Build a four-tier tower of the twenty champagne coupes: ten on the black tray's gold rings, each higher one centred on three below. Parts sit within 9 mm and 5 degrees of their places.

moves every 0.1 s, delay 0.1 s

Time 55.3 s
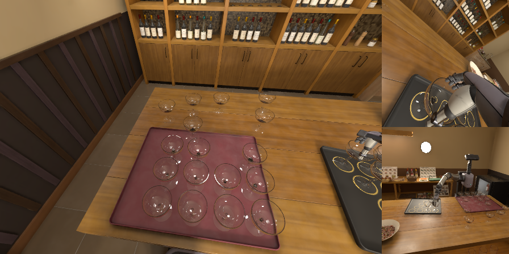C546 R663616330500600500563500578081t507491603i518588604m503589603r489586601e600553258

Rt499509502i500497501m500497501r501496501
Rt500503501i500499500m500499500r500499500
R500499500t500499500i500501500m500501500r500501500
R500498500t500498500i500502500m500502499r500502500
R500497501t500498500i500503500m500504498r500503500
R500495501t500497499i500504499m500505497r500505500
R499492501t502490495i500509495m500511494r500511496
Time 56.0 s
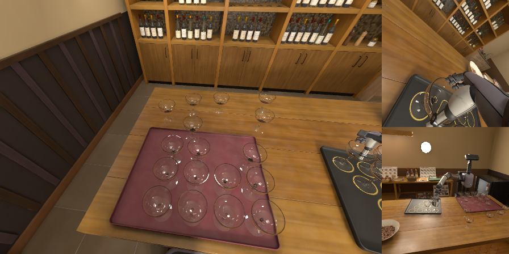C546 R663616330500600499563500578081t508488602i519591603m503592602r489589601e600553259

R499487500t504490494i499507495m500509496r501509496
R498481499t504494497m500505499
R499475499t503500500m500499502
R499474499m500496503
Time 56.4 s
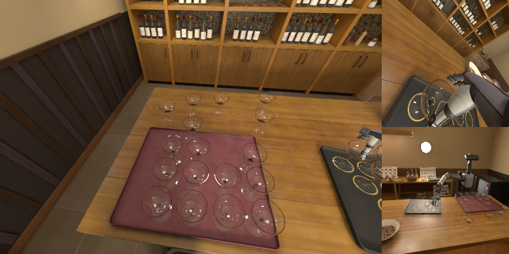C546 R663612330500600499563500578081t511479598i518596601m503601598r489598598e600551258

R499477499t501502500
R498484499r500499500
Rm500500501
hold
